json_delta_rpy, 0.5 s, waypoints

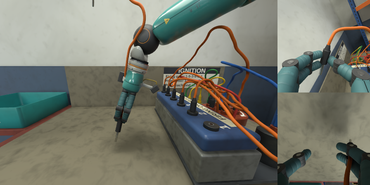R 500 25 929, 10 31 -94, -99 11 -7, 50, tips 0 -34 145, 12 32 146, -12 33 147. L 586 124 1325, 45 -89 -1, -74 -37 -56, 9, tips 0 15 146, 12 -10 146, -12 -11 146. Base. Head -4 13. Camera 201 -7 1071, 97 -7 -23, -7 -100 0

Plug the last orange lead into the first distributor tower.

{"right": {"position": {"x": -1.5, "y": -6.9, "z": -1.0}, "rotation": {"roll": -0.1, "pitch": -0.4, "yaw": 0.1}, "thumb": {"thumb_x": 0.0, "thumb_y": 0.8, "thumb_z": 0.1}, "index": {"index_x": 0.0, "index_y": 0.3, "index_z": 0.0}, "middle": {"middle_x": 0.0, "middle_y": 0.2, "middle_z": 0.3}}, "left": {"position": {"x": 0.1, "y": -0.1, "z": 1.0}, "rotation": {"roll": 0.4, "pitch": -0.5, "yaw": 0.0}, "grip": 0.00, "thumb": {"thumb_x": 0.0, "thumb_y": -9.7, "thumb_z": -3.4}, "index": {"index_x": 0.0, "index_y": 6.8, "index_z": -2.8}, "middle": {"middle_x": 0.0, "middle_y": 8.0, "middle_z": -3.0}}, "base": {"forward": 0.3, "left": -0.2, "turn_left": 0.0}}
